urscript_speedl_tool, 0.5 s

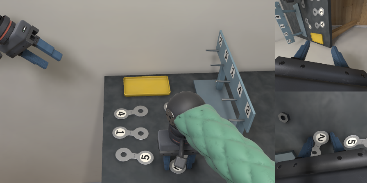R 109 751 492, 0 100 0, -100 0 -6, 49. L -230 559 688, 70 71 5, -69 65 32, 62. Camera 764, 0 70 71, 100 0 0

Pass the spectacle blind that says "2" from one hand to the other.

speedl(in_tool([0.000, 0.000, 0.000, 0.00, 0.00, 0.00]), a=5) # right
rq_move(158) # right
speedl(in_tool([0.000, 0.000, 0.000, 0.00, 0.00, 0.00]), a=5) # left
rq_move(112) # left
